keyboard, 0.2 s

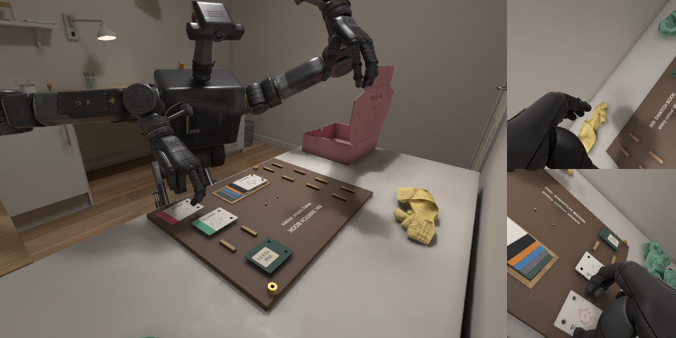R -143 310 523, 0 100 0, 80 0 -60, 51, tips 15 13 124, 24 80 125, 6 80 125, -10 40 66, -21 39 59. L 214 54 653, 0 100 0, -47 0 88, 96, tips 15 12 123, 21 -106 124, 4 -106 125, -13 -107 122, -28 -104 102. Camera 1121, 2 42 91, 100 -4 0

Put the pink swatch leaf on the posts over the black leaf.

R> a5 f10 s4 x1
